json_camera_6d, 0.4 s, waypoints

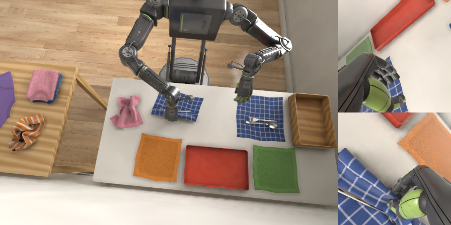R 30 15 1141, 0 2 100, 0 100 -2, 0, tips 15 40 123, 22 54 126, 4 54 125, -13 49 122, -28 50 109. L 385 -97 1069, 1 29 96, 10 -95 29, 30, tips 15 -24 124, 21 -69 125, 4 -70 125, -12 -70 122, -28 -72 109. Base. Camera 1125, 0 -29 -96
{"right": {"position": [0.030, 0.015, 1.141], "rotation": [1.000, -0.001, -0.002, 0.001, 1.000, -0.024], "gripper": 0.000, "thumb": [0.015, 0.040, 0.123], "index": [0.022, 0.054, 0.126], "middle": [0.004, 0.054, 0.125], "ring": [-0.013, 0.049, 0.122], "little": [-0.028, 0.050, 0.109]}, "left": {"position": [0.385, -0.097, 1.069], "rotation": [-0.995, -0.096, 0.036, 0.103, -0.951, 0.292], "gripper": 0.030, "thumb": [0.015, -0.024, 0.124], "index": [0.021, -0.069, 0.125], "middle": [0.004, -0.070, 0.125], "ring": [-0.012, -0.070, 0.122], "little": [-0.028, -0.072, 0.109]}, "base": [0.000, 0.000, 0.000]}

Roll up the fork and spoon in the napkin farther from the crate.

{"right": {"position": [0.030, 0.009, 1.136], "rotation": [1.000, 0.001, 0.001, -0.001, 0.980, -0.201], "gripper": 0.000, "thumb": [0.016, 0.055, 0.118], "index": [0.020, 0.044, 0.122], "middle": [0.005, 0.051, 0.123], "ring": [-0.013, 0.048, 0.122], "little": [-0.028, 0.049, 0.109]}, "left": {"position": [0.386, -0.097, 1.069], "rotation": [-0.995, -0.096, 0.036, 0.103, -0.951, 0.292], "gripper": 0.030, "thumb": [0.015, -0.024, 0.124], "index": [0.021, -0.070, 0.126], "middle": [0.004, -0.071, 0.125], "ring": [-0.012, -0.070, 0.122], "little": [-0.028, -0.072, 0.109]}, "base": [0.000, 0.000, 0.000]}
